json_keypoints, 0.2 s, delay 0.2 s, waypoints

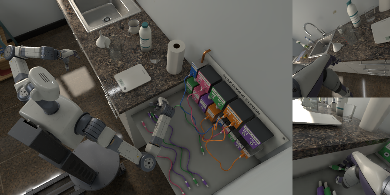R 477 -372 20, -10 39 -92, 97 26 0, 16, tips 15 25 124, 15 69 126, 6 43 74, -10 40 66, -21 39 59. L 402 198 272, 0 0 -100, -100 0 0, 96, tips 15 12 123, 21 -106 124, 4 -106 125, -13 -107 122, -28 -104 102. Base. Camera -152 -688 1375, 42 26 -87, 47 -88 -4
{"right": {"points": [489.6, -418.5, 129.5, 459.9, -376.4, 19.7, 494.4, -367.1, 19.7], "thumb": [15.2, 25.3, 124.3], "index": [15.5, 68.6, 125.7], "middle": [5.8, 43.4, 74.5], "ring": [-9.8, 40.4, 66.0], "little": [-21.0, 39.5, 59.3]}, "left": {"points": [401.9, 198.4, 391.6, 343.8, 198.3, 271.7, 459.8, 198.5, 271.6], "thumb": [15.1, 12.0, 123.1], "index": [21.1, -105.7, 124.2], "middle": [4.0, -106.2, 125.3], "ring": [-12.5, -106.9, 121.5], "little": [-28.1, -104.4, 102.2]}, "base": [0.0, 0.0, 0.000]}

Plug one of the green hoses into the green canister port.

{"right": {"points": [494.8, -409.5, 128.3, 464.7, -364.5, 19.6, 499.9, -355.5, 19.7], "thumb": [15.2, 25.4, 124.3], "index": [15.3, 68.1, 125.6], "middle": [5.7, 43.5, 74.7], "little": [-21.4, 39.9, 57.8]}, "left": {"points": [402.9, 198.3, 391.2, 344.8, 198.2, 271.3, 460.8, 198.3, 271.2]}}
